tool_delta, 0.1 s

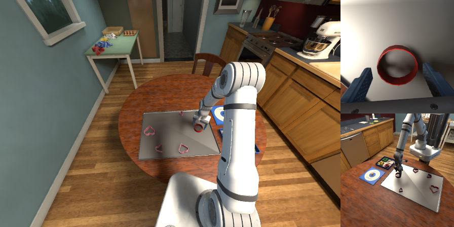R 222 718 508, 0 100 0, -87 0 49, 78. Base. Camera 1517, 0 75 66, 100 0 0

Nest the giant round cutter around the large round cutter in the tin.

R500500513500500500496 B500500500
